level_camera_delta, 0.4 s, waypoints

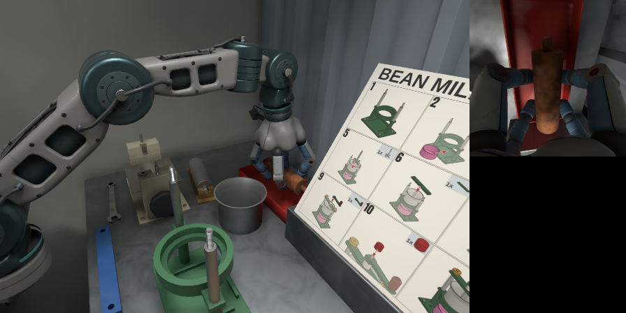R 113 361 571, 15 98 9, 96 -13 -26, 53, tips 0 -36 157, 35 0 157, 0 36 157, -36 0 157. Base. Camera 431, -1 48 88, 100 2 0

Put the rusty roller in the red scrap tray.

R501529499500500500485t500521492i466498483m500467484r533498485
